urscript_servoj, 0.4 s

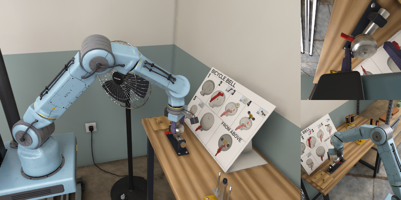R joints 27 38 30 93 -40 65 -140, 598 -68 89, 0 0 -100, 73 68 0, 72. Torso joints 476. Camera 281 -826 642, 24 86 -45, 96 -27 1
servoj([0.4740, 0.6633, 0.5310, 1.6229, -0.6923, 1.1277, -2.4355])
rq_move(0)
set_torso([0.476])

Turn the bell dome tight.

servoj([0.4720, 0.6710, 0.5363, 1.6118, -0.7044, 1.1380, -2.4756])
rq_move(75)
